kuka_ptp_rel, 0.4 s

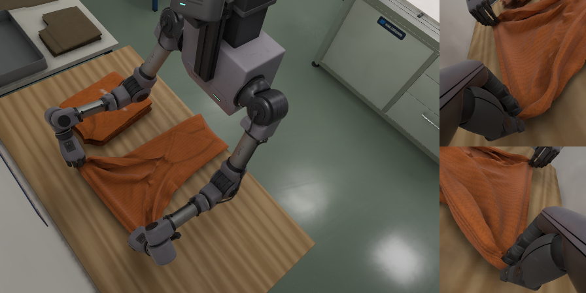R joints 20 10 77 47 -93 -83, 492 -242 42, 0 0 -100, 11 99 1, 2, tips 14 34 126, 21 50 125, 5 52 128, -11 48 122, -28 49 109. L joints 16 5 83 44 -92 -78, 481 195 45, 0 -4 -100, -14 99 -4, 0, tips 15 -37 126, 21 -52 126, 5 -52 127, -11 -48 122, -28 -48 109. Torso joints 554. Base. Camera 678 537 1362, -45 -31 -84, -74 65 16

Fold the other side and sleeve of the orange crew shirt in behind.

R: PTP_REL {A1 0.08, A2 0.30, A3 -0.37, A4 0.25, A5 0.14, A6 -0.27}
R: GRIP(0.0)
L: PTP_REL {A1 0.28, A2 -0.59, A3 -0.54, A4 -0.57, A5 0.23, A6 -0.14}
